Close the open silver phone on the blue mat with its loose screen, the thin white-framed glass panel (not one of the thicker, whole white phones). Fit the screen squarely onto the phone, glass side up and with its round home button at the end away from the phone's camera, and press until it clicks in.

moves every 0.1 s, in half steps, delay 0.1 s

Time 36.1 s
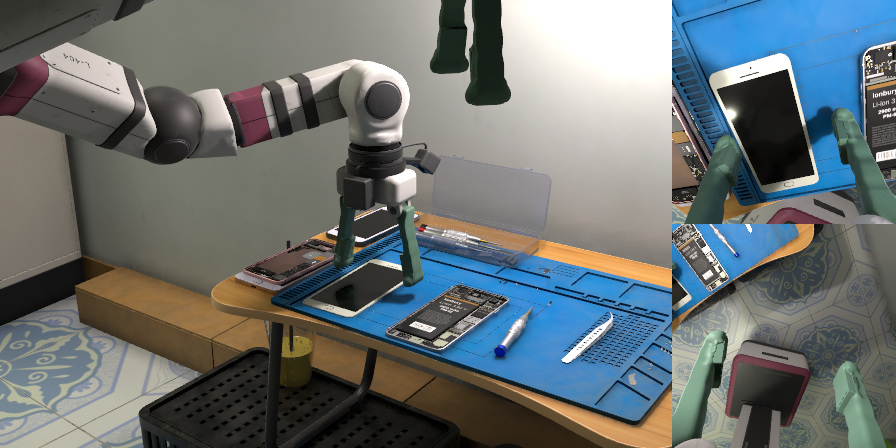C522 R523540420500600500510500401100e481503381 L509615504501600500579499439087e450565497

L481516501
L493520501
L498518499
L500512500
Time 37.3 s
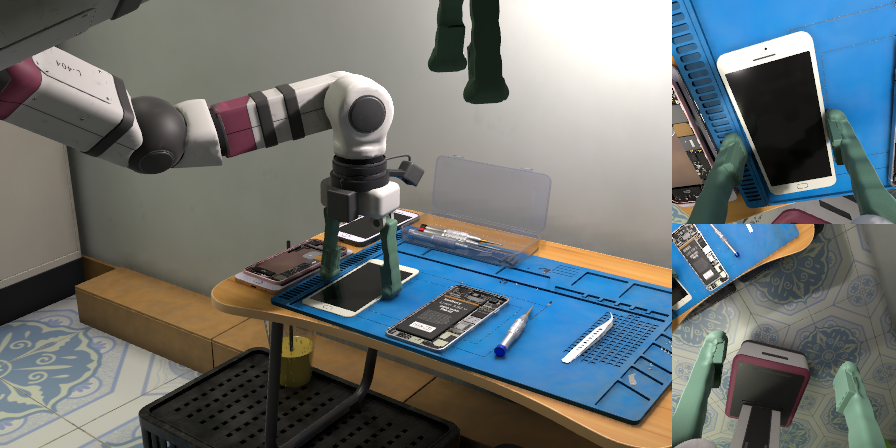C522 R522540420500600500510500401100e481503381 L505618505499600501580502440072e446568498

hold
L505512496
L505508496
L505502496
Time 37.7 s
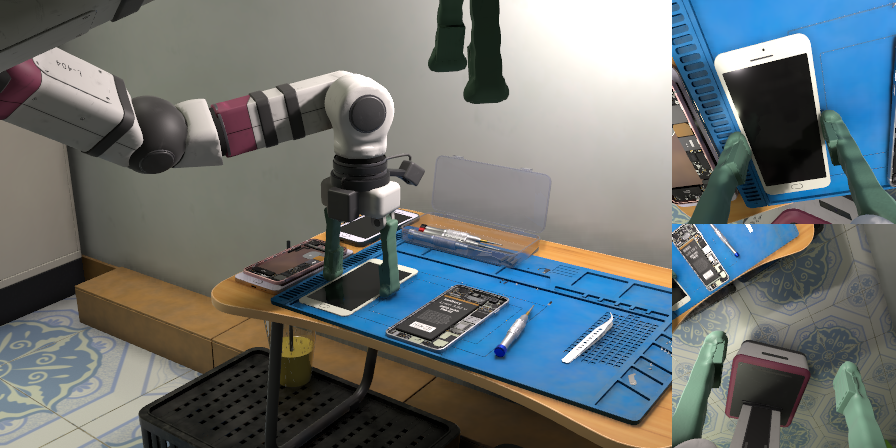C522 R522539420500600500510500401100e481504381 L505618504499600501579502439068e446568498

L504494497
L501484498
L499478502
L499482502
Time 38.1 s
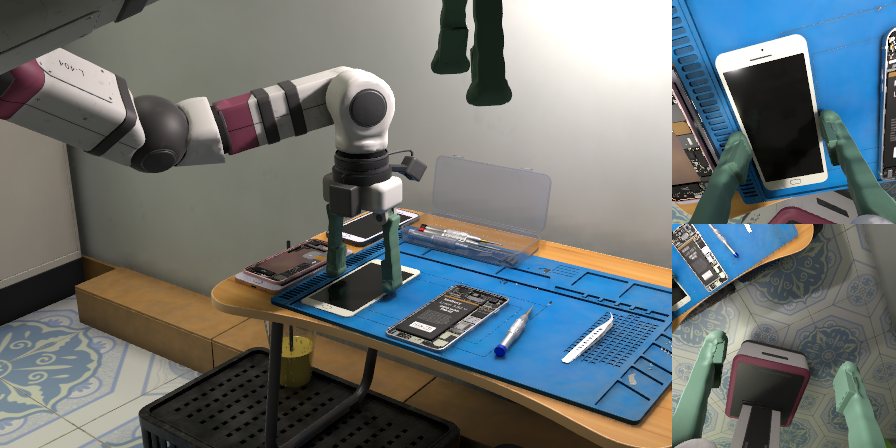C522 R523540420500600500510500401100e481504381 L506616504500600500579500439066e446568499

L499488502
hold
hold
hold
